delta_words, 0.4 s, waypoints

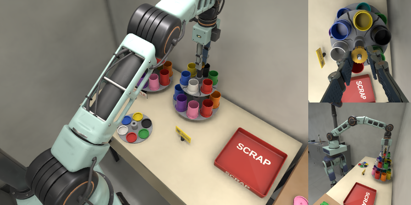R 162 614 698, 1 100 -1, 64 0 77, 30. Base. Camera 905, -5 78 62, 100 6 0

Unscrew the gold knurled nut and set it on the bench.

R left 2 up 2 away 2 ccw 52 tipleft 1 close 12 B500500500
